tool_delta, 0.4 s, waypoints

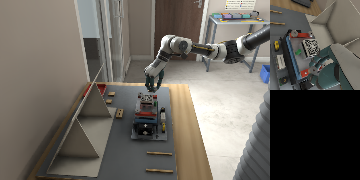R 84 485 811, 0 100 0, -79 0 -61, 14, tips 15 31 124, 24 60 126, 6 61 126, -10 43 56, -22 42 51. Base. Camera 1466, -1 52 85, 100 2 0

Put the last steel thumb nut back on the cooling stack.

R502502516500501494486t501513497i498494498m500493497r500500500l501500500 B500500500
